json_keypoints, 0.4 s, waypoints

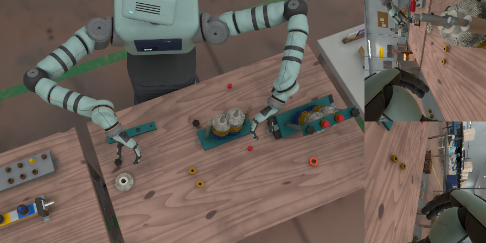R 596 -121 191, 56 -15 -81, 34 94 6, 51, tips 13 8 105, 18 71 106, 3 71 105. L 517 387 193, 57 15 -81, -34 94 -7, 51, tips 13 -8 105, 18 -72 105, 3 -71 105. Base. Camera 1022 82 1525, -39 0 -92, 4 100 -1
{"right": {"points": [528.5, -102.9, 288.7, 584.0, -154.4, 189.1, 608.3, -87.8, 193.5], "thumb": [12.9, 7.6, 104.7], "index": [17.6, 71.4, 105.5], "middle": [3.4, 71.2, 105.4]}, "left": {"points": [449.2, 369.5, 290.3, 505.4, 420.4, 190.8, 529.3, 353.7, 195.5], "thumb": [12.7, -7.8, 104.6], "index": [17.7, -71.5, 105.2], "middle": [3.0, -71.4, 105.1]}, "base": [0.0, 0.0, 0.000]}

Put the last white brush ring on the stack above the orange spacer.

{"right": {"points": [528.8, -102.4, 288.5, 584.3, -153.9, 188.9, 608.6, -87.5, 193.2], "thumb": [12.7, 8.0, 104.5], "index": [17.6, 71.7, 105.5], "middle": [3.4, 71.1, 105.4]}, "left": {"points": [449.3, 369.9, 290.1, 505.5, 420.9, 190.5, 529.5, 353.8, 195.3], "thumb": [12.8, -8.4, 104.1], "index": [17.7, -71.6, 105.1], "middle": [3.0, -71.9, 105.0]}, "base": [0.0, 1.5, -0.035]}
